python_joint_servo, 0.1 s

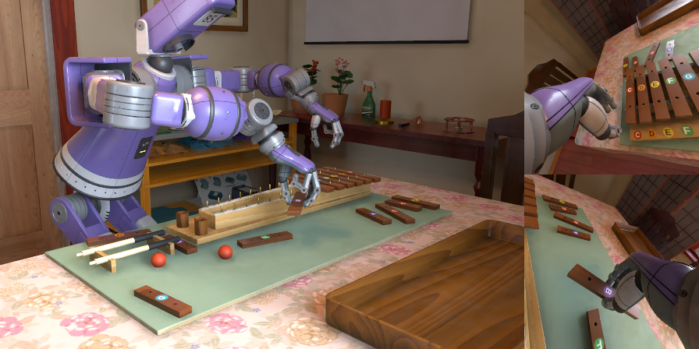R joints 123 44 -99 107 57 -58 57, 576 -100 103, 0 0 -100, 95 31 0, 23, tips 16 27 124, 24 65 125, 6 65 125, -10 43 56. L joints 129 94 -95 123 67 -62 41, 460 389 153, 0 0 -100, -99 -11 0, 36, tips 15 -22 124, 24 -73 125, 7 -72 125, -10 -40 66. Torso joints 332. Base. Camera 1045 -1214 448, -44 87 -23, 89 45 0
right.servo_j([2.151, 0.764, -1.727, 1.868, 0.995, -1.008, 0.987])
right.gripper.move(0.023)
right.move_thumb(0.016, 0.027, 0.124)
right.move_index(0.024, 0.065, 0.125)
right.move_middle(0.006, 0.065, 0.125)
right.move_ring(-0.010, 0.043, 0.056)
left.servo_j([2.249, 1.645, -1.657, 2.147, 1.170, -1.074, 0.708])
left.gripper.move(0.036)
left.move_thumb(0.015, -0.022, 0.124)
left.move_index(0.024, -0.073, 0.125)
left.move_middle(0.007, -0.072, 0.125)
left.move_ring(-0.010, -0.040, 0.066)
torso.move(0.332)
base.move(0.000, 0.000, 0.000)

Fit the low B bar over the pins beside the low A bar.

right.servo_j([2.147, 0.702, -1.707, 1.881, 1.042, -0.982, 0.892])
right.gripper.move(0.008)
right.move_thumb(0.016, 0.038, 0.122)
right.move_index(0.023, 0.061, 0.124)
right.move_middle(0.006, 0.057, 0.123)
right.move_ring(-0.010, 0.042, 0.056)
left.move_thumb(0.015, -0.021, 0.124)
